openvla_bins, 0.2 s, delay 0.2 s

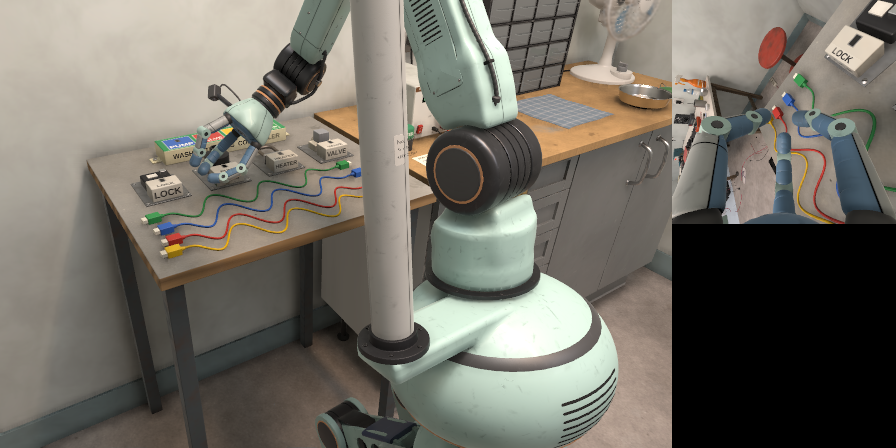R -230 -98 958, -65 75 -12, 41 49 77, 27, tips 0 -26 146, 17 10 146, -17 10 146. Base. Camera 1317, 3 -86 -52

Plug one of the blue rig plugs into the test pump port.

123 141 125 127 129 128 16 128 123 129 134 131 131 122 131 131 128 128 128
